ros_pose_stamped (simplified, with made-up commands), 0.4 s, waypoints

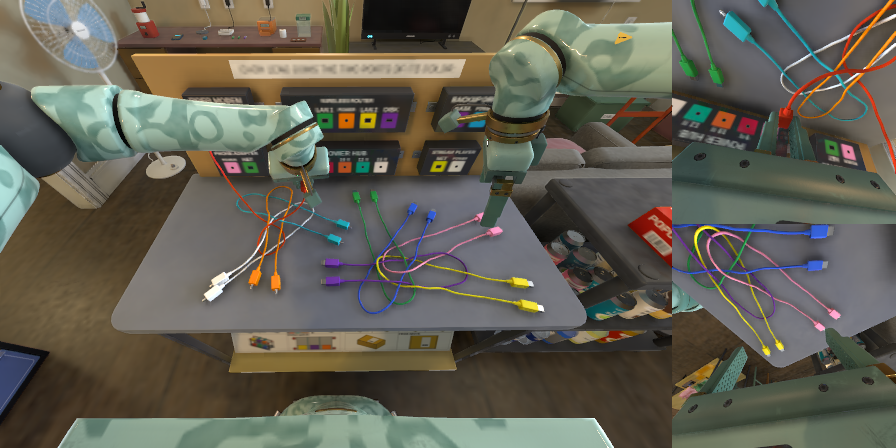R 457 -276 180, -8 -20 -98, 93 -35 -1, 110. L 573 76 110, 47 5 -88, -13 99 -1, 16. Base. Head 0 51. Camera 153 0 478, 63 0 -78, 0 -100 0
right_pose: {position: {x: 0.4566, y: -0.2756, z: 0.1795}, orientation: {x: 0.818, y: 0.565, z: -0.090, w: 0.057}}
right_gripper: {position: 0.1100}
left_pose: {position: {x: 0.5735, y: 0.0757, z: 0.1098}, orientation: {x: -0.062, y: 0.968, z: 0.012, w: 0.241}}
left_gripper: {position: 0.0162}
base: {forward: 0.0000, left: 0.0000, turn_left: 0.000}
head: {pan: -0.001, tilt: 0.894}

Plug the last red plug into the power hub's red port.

right_pose: {position: {x: 0.4563, y: -0.2757, z: 0.1795}, orientation: {x: 0.818, y: 0.565, z: -0.090, w: 0.057}}
left_pose: {position: {x: 0.6208, y: 0.0274, z: 0.0849}, orientation: {x: -0.005, y: 0.965, z: 0.001, w: 0.263}}
left_gripper: {position: 0.0002}
base: {forward: 0.0006, left: 0.0001, turn_left: -0.001}
head: {pan: 0.015, tilt: 0.890}
